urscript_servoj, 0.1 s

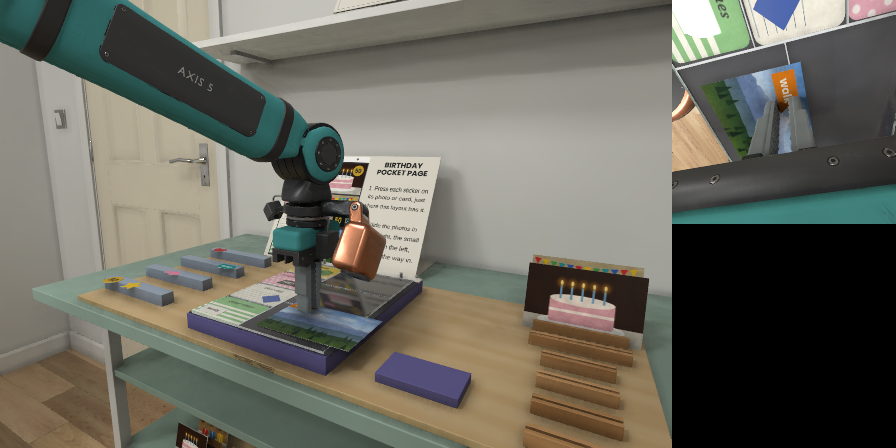R joints 30 -1 115 0 67 76, 542 -273 55, 0 0 -100, 96 -28 0, 12. Camera -8 -464 288, 95 26 -19, 26 -97 0
servoj([0.5154, -0.0259, 2.0021, 0.0008, 1.1668, 1.3339])
rq_move(227)

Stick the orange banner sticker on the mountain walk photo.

servoj([0.5136, -0.0242, 2.0008, 0.0026, 1.1648, 1.3348])
